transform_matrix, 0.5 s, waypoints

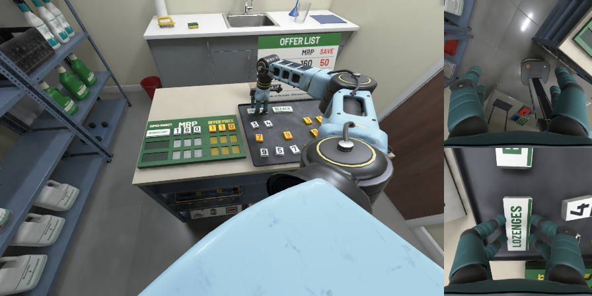R 450 -570 25, 0 0 -100, -83 56 0, 34, tips 19 -25 130, 19 25 131, -19 25 131, -19 -25 131. L 472 271 277, 0 0 -100, 0 -100 0, 112, tips 19 66 131, 19 -66 131, -19 -66 131, -19 66 131. Base. Head -40 54. Camera 109 -48 528, 44 -37 -81, -64 -77 0
right matrix: -0.564 -0.826 -0.001 0.450 -0.826 0.564 -0.004 -0.570 0.004 -0.002 -1.000 0.025; gripper: 0.034; thumb: 0.019 -0.025 0.130; index: 0.019 0.025 0.131; middle: -0.019 0.025 0.131; ring: -0.019 -0.025 0.131
left matrix: 1.000 0.000 -0.002 0.472 0.000 -1.000 0.000 0.271 -0.002 0.000 -1.000 0.277; gripper: 0.112; thumb: 0.019 0.066 0.131; index: 0.019 -0.066 0.131; middle: -0.019 -0.066 0.131; ring: -0.019 0.066 0.131
base: 0.000 0.000 0.000
head: -0.698 0.948

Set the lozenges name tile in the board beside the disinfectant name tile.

right matrix: -0.564 -0.826 -0.001 0.466 -0.826 0.564 -0.004 -0.509 0.004 -0.002 -1.000 0.072; gripper: 0.020; thumb: 0.019 -0.019 0.129; index: 0.019 0.014 0.128; middle: -0.019 0.015 0.128; ring: -0.019 -0.015 0.128
left matrix: 1.000 0.000 -0.001 0.472 0.000 -1.000 0.000 0.271 -0.001 0.000 -1.000 0.277
